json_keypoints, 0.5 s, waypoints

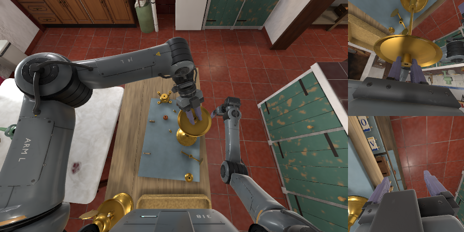R 523 -331 56, 0 0 -100, 0 -100 0, 94. L 388 -94 376, -55 -32 -77, 50 -87 0, 27. Base. Head 0 69. Camera 216 0 853, 36 0 -93, 0 -100 0
{"right": {"points": [523.0, -330.8, 176.1, 523.0, -273.8, 56.1, 523.0, -387.8, 56.1]}, "left": {"points": [453.8, -55.8, 468.1, 399.4, -114.5, 375.6, 375.8, -73.6, 375.6]}, "base": [0.0, 0.0, 0.000], "head": [-0.001, 1.199]}

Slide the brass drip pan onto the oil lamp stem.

{"right": {"points": [523.2, -330.9, 176.2, 523.2, -273.9, 56.2, 523.2, -387.9, 56.2]}, "left": {"points": [454.1, -55.8, 303.0, 393.0, -102.9, 210.5, 382.8, -85.3, 210.5]}, "head": [0.001, 1.198]}
